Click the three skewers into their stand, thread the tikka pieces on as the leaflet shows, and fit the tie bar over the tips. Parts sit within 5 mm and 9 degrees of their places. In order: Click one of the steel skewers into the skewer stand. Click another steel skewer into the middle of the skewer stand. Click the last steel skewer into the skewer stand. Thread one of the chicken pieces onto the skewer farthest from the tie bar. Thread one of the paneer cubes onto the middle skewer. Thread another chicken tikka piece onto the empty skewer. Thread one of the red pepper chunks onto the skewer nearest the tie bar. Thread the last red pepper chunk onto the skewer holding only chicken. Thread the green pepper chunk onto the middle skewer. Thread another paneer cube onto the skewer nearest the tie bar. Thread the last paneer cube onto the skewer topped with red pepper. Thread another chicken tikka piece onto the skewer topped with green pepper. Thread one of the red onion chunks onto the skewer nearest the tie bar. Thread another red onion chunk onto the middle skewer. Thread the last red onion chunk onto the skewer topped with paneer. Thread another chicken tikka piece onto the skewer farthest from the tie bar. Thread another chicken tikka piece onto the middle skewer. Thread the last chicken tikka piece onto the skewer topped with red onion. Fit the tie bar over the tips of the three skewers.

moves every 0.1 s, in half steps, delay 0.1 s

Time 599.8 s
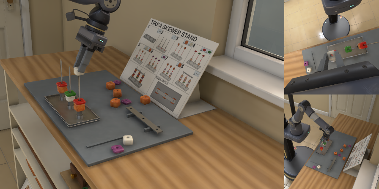C524 R456599504465591478446500584023e402513491

R500542500
R500564498
R500576498
R500574498
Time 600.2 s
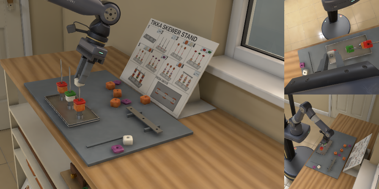C524 R456612505465591478446500584023e407516492

R500560498
R498540498
R498522498500500498513
hold
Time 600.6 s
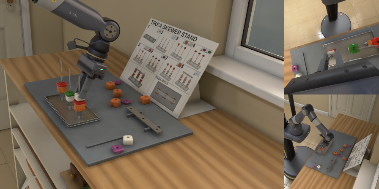C524 R456622505465591478446500584027e411519494

hold
hold
hold
hold
R522492510
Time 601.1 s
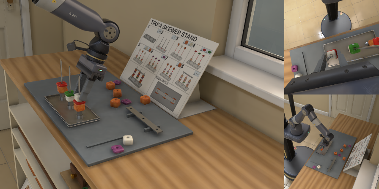C524 R456622504466591478446500584036e410519494

R547486516502502500500
R565492499500508500500
R568500472500516500500
R572510445500520500500
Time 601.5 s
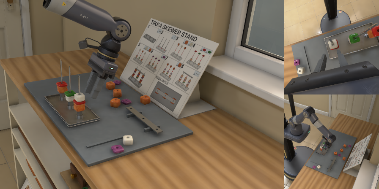C524 R466621505465591479450500586036e415524494

R570516425500524500500
R569520417500524500500
R569520417500526498500
R567520419500526498500
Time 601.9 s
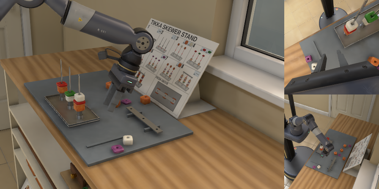C524 R484625487461591487468500595036e429537484

R565518420500524500500
R555516433500518500500
R538512453500514498500
R520506474500508498500
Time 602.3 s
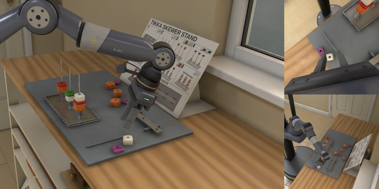C524 R496629473460591493483500599036e438551475

hold
R498498500
hold
R498500500
R498514500500502500500
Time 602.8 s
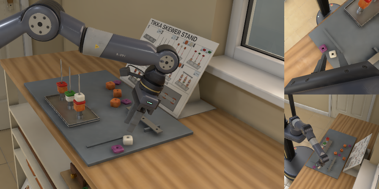C524 R497629472460591494484500599036e439553474

R498530498
R498538498
R498538498
R498532498
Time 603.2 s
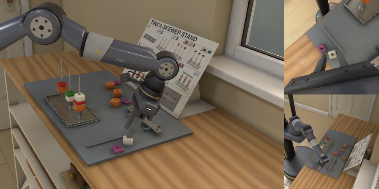C524 R497635472460591494485500599036e440555474

R498522498
R498510500
R498504500
hold
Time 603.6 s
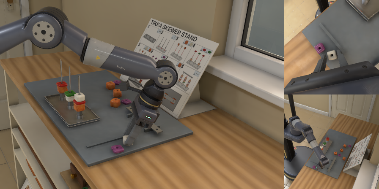C524 R497640472460591494485500599036e441558474

R498500500500502500485
hold
hold
hold
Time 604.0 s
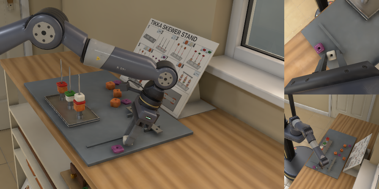C524 R497640472460591494486500599026e441558474

R498494498
R498472500
R495446505500498500500
R479430522500496500500
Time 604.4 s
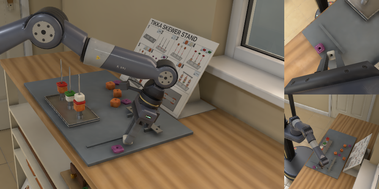C524 R497637472460591494486500599024e440555474

R463426541500492500500
R448438562500488500500
R440454574500488500500
R433460581500488500500
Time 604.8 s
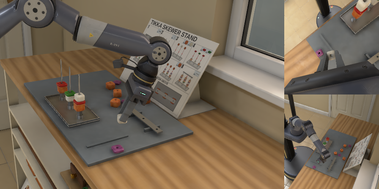C524 R489623482460591492479500598024e431539481

R435462579500486500500
R435462579500486500500
R435462579500488500500
R435460580500486500500
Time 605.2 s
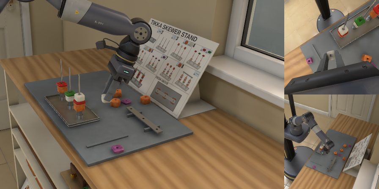C524 R475615500462592487469500595024e419527490

R436462576500486502500
R435462579500488502500
R437462578500488502500
R438462576502486500500
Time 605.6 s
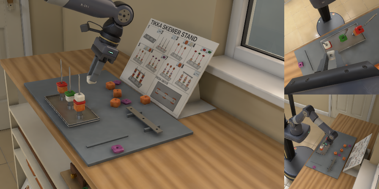C524 R461607517463591483460501591024e409519498

R436462576502486500500
R436462576500488502500
R438464574500488502500
R450470562500490500500
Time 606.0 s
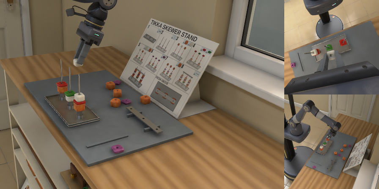C524 R449600532465591480451500587024e402516502

R461478545500492500500
R480488524
hold
hold
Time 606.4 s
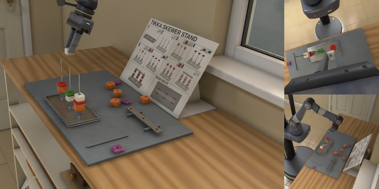C524 R440595542466591478446501584024e396514506

hold
hold
hold
R499498496
R501498496
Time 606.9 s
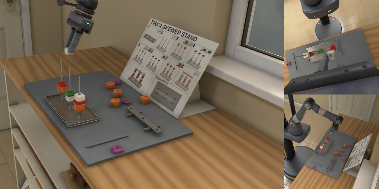C524 R440595542466591478447500585024e397514506

hold
hold
hold
R480502489
R464506480500498500500
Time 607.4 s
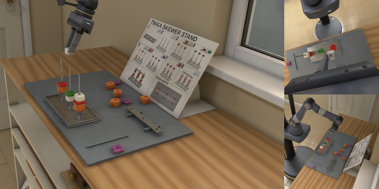C524 R440595542466591478447500585024e396513505

R464508480
R473510484
R486512490
R495516495
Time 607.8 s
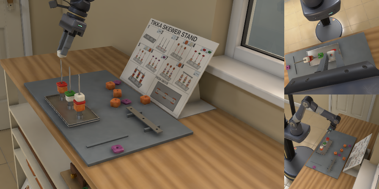C524 R434597538466591478446500584024e392511503

R500522498
R500530500
R500550498
R498572498
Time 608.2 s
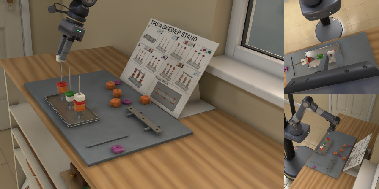C524 R434603538466591478446500584024e394513505

R500578498
R500572498
R500550498
R498530498502500500513
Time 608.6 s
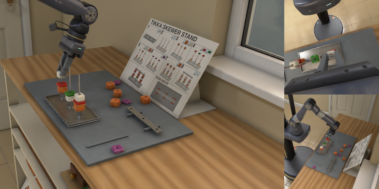C524 R434618538466591477446500584024e399516508

R500514498
R500504498
hold
hold
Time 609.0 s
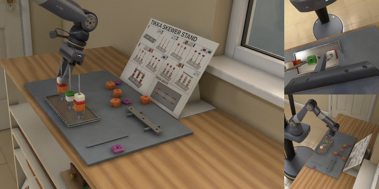C524 R433622538466591478446500584037e400518509

hold
R518492509
R540486519500498500500
R562490518500490500500
R575496511500480500506
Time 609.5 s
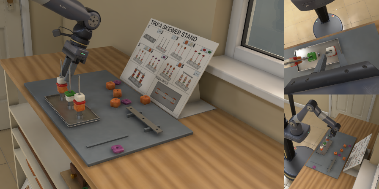C524 R439621541466591478444500583037e404522511

R577504497500472500500
R575510485500468500500
R573514479500466500500
R571514479500464498500
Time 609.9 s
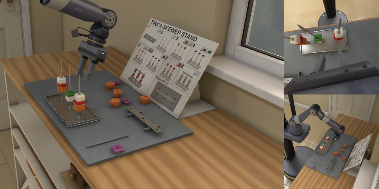C524 R454622541470591472430500572043e410528513

R571514479500464498500
R573514479502466498500
R573514479502466500500
R568512482500466500500
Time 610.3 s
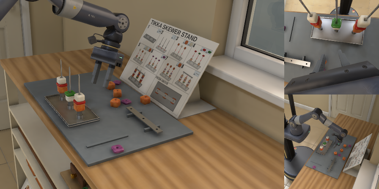C524 R472626536480591465413499549043e420539514

R554510484500472498500
R541508489500480498500
R521502494500490498500
R506500497
